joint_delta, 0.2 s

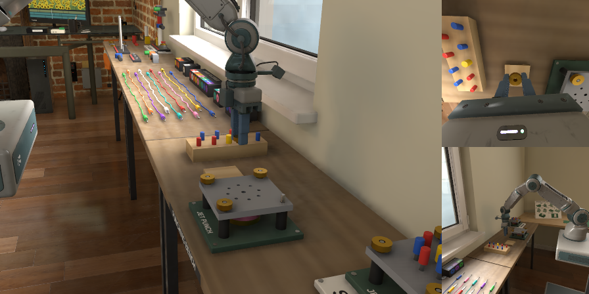R joints -22 50 -30 92 32 46 -30, 621 17 97, 0 0 -100, 15 -99 0, 25. Torso joints 528. Base. Camera 327 -883 428, 25 90 -35, 96 -26 2

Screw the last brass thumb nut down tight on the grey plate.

R587485548498447491302475 B500500500
